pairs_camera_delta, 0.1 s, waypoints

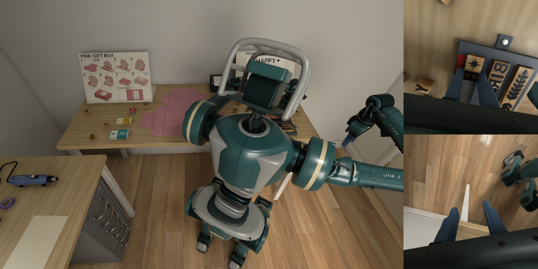R 636 29 867, 1 68 73, -85 39 -35, 42. L 461 -94 1145, 0 69 73, 4 73 -69, 25. Base. Camera 801, -1 -69 -72

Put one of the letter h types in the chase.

R: position x=+0 y=+0 z=+0 | L: position x=+0 y=+0 z=+0 rotation rx=+0.1 ry=+0.3 rz=-0.2 grip=+7 | base forward=+0 left=-1 turn_left=+0.0
